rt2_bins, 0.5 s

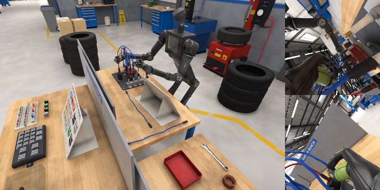R 626 -257 1004, 28 96 4, 96 -28 3, 10, tips 16 34 124, 24 58 125, 7 59 125, -10 43 56, -22 42 51. L 524 -66 1022, 71 -71 -2, 71 71 -1, 10, tips 15 -34 124, 24 -59 126, 6 -58 125, -10 -43 56, -22 -42 51. Base. Camera 1110 1296 1708, -36 -72 -59, -89 45 0

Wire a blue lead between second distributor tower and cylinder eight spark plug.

0 124 128 100 131 116 128 255 128 128 128 128 128 128 128 128 128 128 128 128 128 128 128 127 127 109 124 136 138 255 128 128 128 128 128 128 128 128 128 128 128 128 128 128 128 128 128 128
